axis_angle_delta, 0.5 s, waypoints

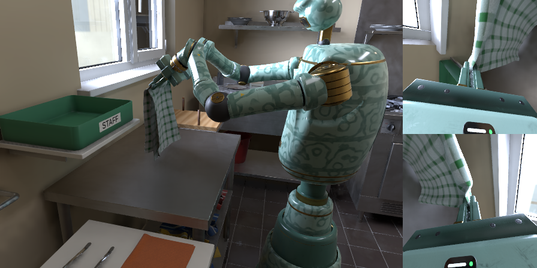R 651 -87 1205, 76 1 -64, 64 -1 76, 4. L 653 75 1205, 76 -1 -64, -64 1 -76, 5. Base. Camera 204 1117 1413, 22 -91 -34, -97 -24 3

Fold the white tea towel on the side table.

right position: 0.0 0.0 0.0; rotation: -0.64 -0.60 0.48 0.1; gripper: 0.1
left position: 0.0 0.0 0.0; gripper: 0.6
